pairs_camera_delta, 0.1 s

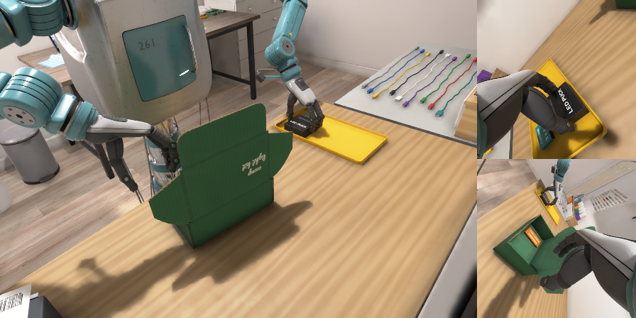R -161 28 583, 34 87 36, 82 -46 34, 60, tips 15 9 125, 21 84 125, 4 84 125. L 196 -112 973, 8 80 60, -67 -40 63, 73, tips 15 -3 125, 21 -90 125, 4 -92 125. Base. Camera 537, -8 -80 -60

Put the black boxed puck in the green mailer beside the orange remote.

R: position x=+0 y=+0 z=+0 grip=+1 thumb thumb_x=+0 thumb_y=+1 thumb_z=+0 index index_x=+0 index_y=+0 index_z=+0 middle middle_x=+0 middle_y=+0 middle_z=+0 | L: position x=+0 y=+0 z=+0 grip=-19 thumb thumb_x=+1 thumb_y=-18 thumb_z=+0 index index_x=+0 index_y=+13 index_z=+0 middle middle_x=+0 middle_y=+7 middle_z=+0 | base forward=+0 left=+0 turn_left=+0.0
